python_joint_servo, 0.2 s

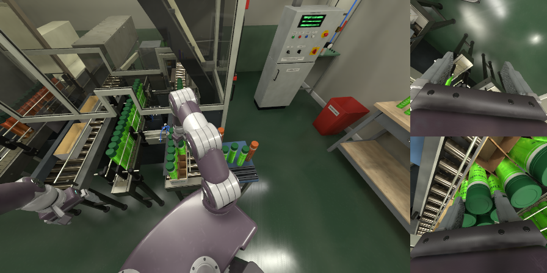R joints 18 48 18 89 13 16 -36, 499 -317 283, 16 1 -99, -9 100 0, 59. L joints 4 9 30 102 0 39 -4, 412 213 441, 0 0 -100, 0 100 0, 94. Torso joints 978. Base. Head -45 52. Camera -3 -54 1042, 43 -43 -79, -71 -71 0
right.servo_j([0.316, 0.837, 0.312, 1.562, 0.232, 0.285, -0.625])
right.gripper.move(0.059)
left.servo_j([0.072, 0.164, 0.522, 1.776, 0.000, 0.681, -0.072])
left.gripper.move(0.094)
torso.move(0.978)
base.move(0.000, 0.000, 0.000)
head.move(-0.785, 0.907)

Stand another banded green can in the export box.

right.servo_j([0.325, 0.750, 0.293, 1.610, 0.201, 0.344, -0.609])
right.gripper.move(0.066)
left.servo_j([0.072, 0.162, 0.522, 1.778, 0.000, 0.680, -0.073])
